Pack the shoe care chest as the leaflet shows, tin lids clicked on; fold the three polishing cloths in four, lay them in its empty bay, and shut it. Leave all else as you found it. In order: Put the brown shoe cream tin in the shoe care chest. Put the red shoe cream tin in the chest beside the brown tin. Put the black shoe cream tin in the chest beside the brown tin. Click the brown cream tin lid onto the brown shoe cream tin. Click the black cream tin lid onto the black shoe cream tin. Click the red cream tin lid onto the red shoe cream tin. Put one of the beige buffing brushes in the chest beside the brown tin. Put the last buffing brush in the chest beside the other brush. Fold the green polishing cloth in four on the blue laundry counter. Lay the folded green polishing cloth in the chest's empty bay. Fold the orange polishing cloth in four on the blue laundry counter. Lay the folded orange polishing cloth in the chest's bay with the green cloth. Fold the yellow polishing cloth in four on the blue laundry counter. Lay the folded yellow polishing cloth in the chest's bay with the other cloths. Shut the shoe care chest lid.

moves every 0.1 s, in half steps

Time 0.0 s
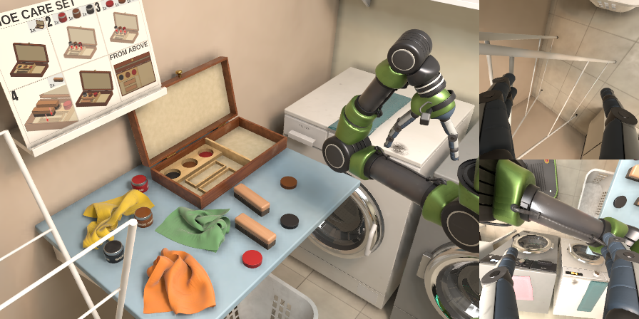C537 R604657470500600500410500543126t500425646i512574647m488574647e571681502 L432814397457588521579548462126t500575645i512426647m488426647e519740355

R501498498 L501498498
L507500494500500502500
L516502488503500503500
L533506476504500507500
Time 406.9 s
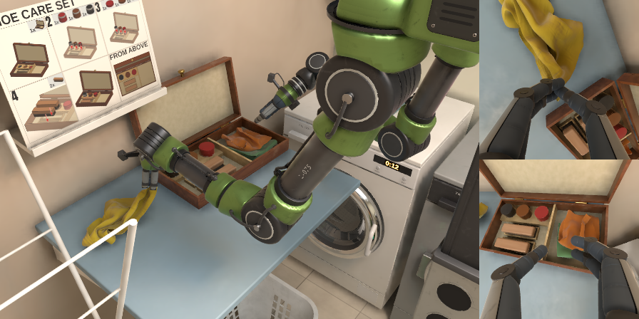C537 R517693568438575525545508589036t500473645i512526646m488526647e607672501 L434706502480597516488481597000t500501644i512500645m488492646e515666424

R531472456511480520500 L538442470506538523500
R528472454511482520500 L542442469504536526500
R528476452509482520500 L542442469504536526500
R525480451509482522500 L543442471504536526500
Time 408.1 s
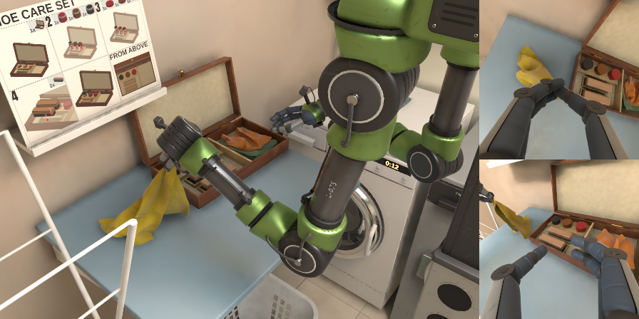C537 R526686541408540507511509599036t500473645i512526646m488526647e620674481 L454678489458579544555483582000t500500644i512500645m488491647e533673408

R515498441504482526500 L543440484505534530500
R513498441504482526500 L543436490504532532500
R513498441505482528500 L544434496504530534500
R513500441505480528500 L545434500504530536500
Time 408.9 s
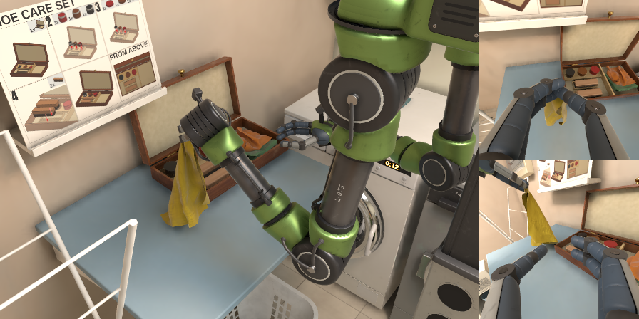C537 R529685522401510488488503599036t500473645i512526646m488526647e625673472 L468655488450558564582508557000t500500643i512500645m488491647e539674405

R509498453505486521500 L543436500504526534500m500525486
R510500463504488518500 L543436500504526534500
R506500474501490512500 L542436502504526534500
L540438503504526532500
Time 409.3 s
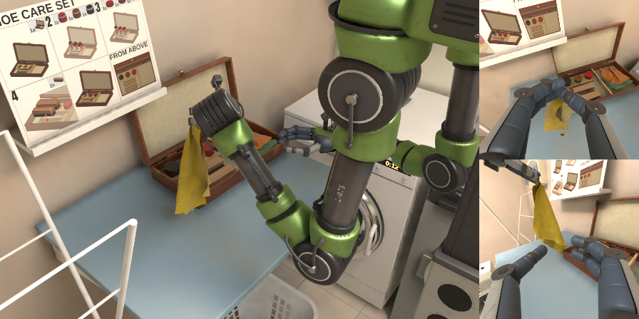C537 R531685516402501482482500598036t500473645i512526646m488526647e626673470 L474646489450548572586521546000t500500643i512500645m488491647e540674404

L537444501505524530500
R501498498500500502500 L529456499504518524500
L520470499504514516500
L512482499502508510500
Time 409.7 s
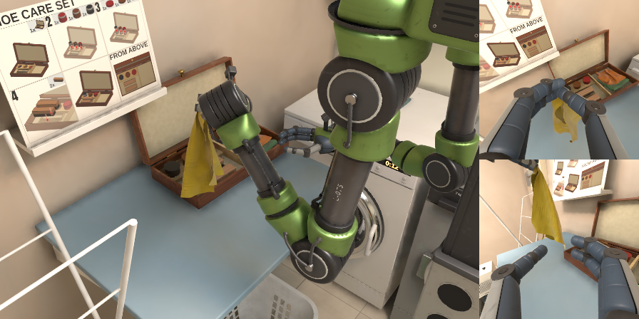C537 R531685516402500481481500598036t500473645i512526646m488526647e626673471 L479638489452538579587534536000t500500643i512500645m488491647e539674405

hold
hold
hold
hold
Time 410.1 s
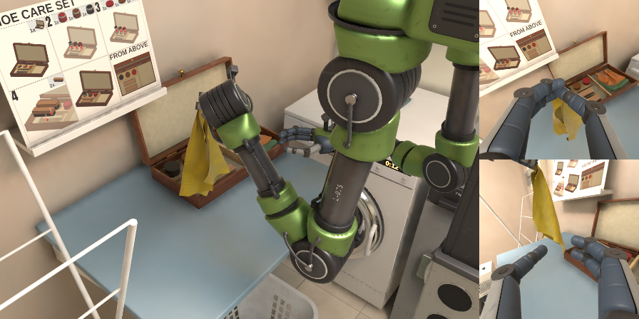C537 R531685516402500481481500598036t500473645i512526646m488526647e626673470 L480637489453537580587535535000t500500643i512500645m488491647e539674405

hold
hold
hold
hold
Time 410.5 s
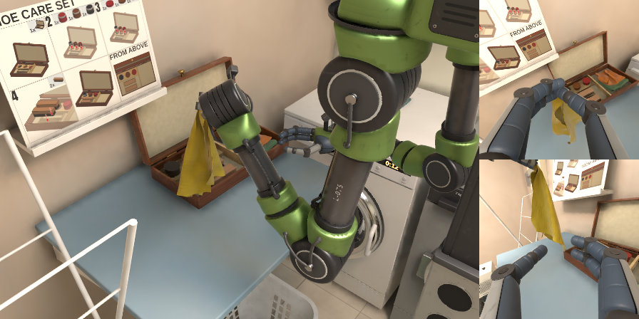C537 R531685516402500481481500598036t500473645i512526646m488526647e626673470 L480637489453537580587535535000t500500643i512500645m488491647e539674405

hold
hold
hold
hold
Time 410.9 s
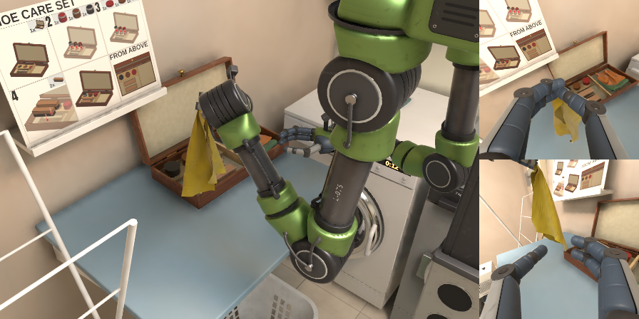C537 R531685516402500481481500598036t500473645i512526646m488526647e626673470 L480637489453537580587535535000t500500643i512500645m488491647e539674405

hold
hold
hold
hold
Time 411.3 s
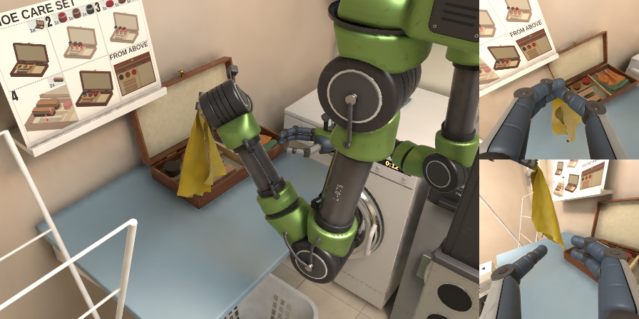C537 R531685516402500481481500598036t500473645i512526646m488526647e626673470 L480637489453537580587535535000t500500643i512500645m488491647e539674405

hold
hold
hold
hold
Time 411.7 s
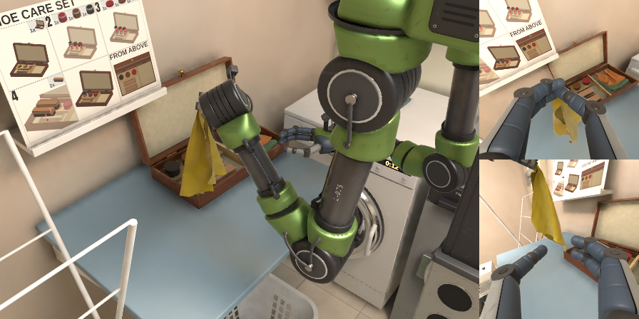C537 R531685516402500481481500598036t500473645i512526646m488526647e626673470 L480637489453537580587535535000t500500643i512500645m488491647e539674405

hold
hold
hold
hold
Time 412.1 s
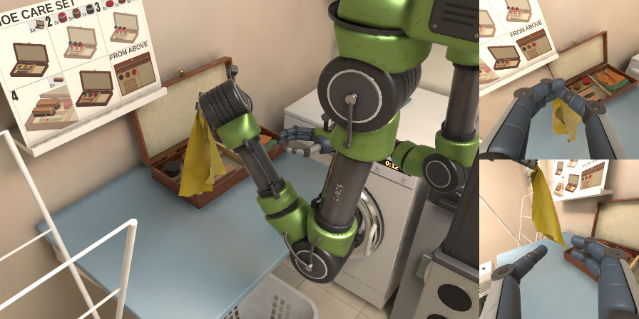C537 R531685516402500481481500598036t500473645i512526646m488526647e626673470 L480637489453537580587535535000t500500643i512500645m488491647e539674405

hold
hold
hold
hold
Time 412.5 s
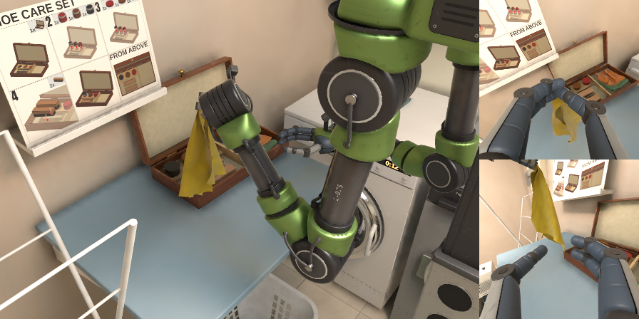C537 R531685516402500481481500598036t500473645i512526646m488526647e626673470 L480637489453537580587535535000t500500643i512500645m488491647e539674405

hold
hold
hold
hold
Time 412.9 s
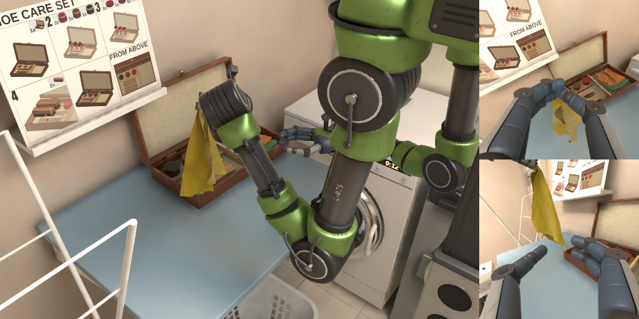C537 R531685516402500481481500598036t500473645i512526646m488526647e626673470 L480637489453537580587535535000t500500643i512500645m488491647e539674405

hold
hold
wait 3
R501494498e500494502 L501494498e500494500
R501480498e500480502 L501480498e500480500
